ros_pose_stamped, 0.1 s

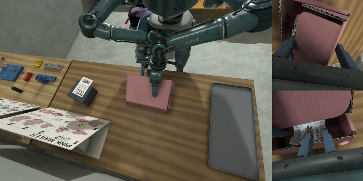R 445 -46 83, 83 1 -56, 0 -100 0, 24. L 504 30 120, 34 1 -94, 94 1 34, 89. Base. Camera 780 97 702, -37 -25 -90, -27 95 -16
right_pose: {position: {x: 0.4446, y: -0.0462, z: 0.0827}, orientation: {x: -0.884, y: -0.001, z: -0.468, w: 0.002}}
right_gripper: {position: 0.0240}
left_pose: {position: {x: 0.5042, y: 0.0297, z: 0.1201}, orientation: {x: 0.694, y: 0.699, z: 0.123, w: 0.120}}
left_gripper: {position: 0.0886}
base: {forward: 0.0000, left: 0.0000, turn_left: 0.000}

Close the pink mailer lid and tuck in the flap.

right_pose: {position: {x: 0.4421, y: -0.0479, z: 0.0736}, orientation: {x: -0.889, y: -0.004, z: -0.458, w: -0.001}}
left_pose: {position: {x: 0.4975, y: 0.0302, z: 0.1032}, orientation: {x: 0.699, y: 0.704, z: 0.094, w: 0.089}}
left_gripper: {position: 0.0850}
base: {forward: -0.0001, left: 0.0000, turn_left: 0.000}
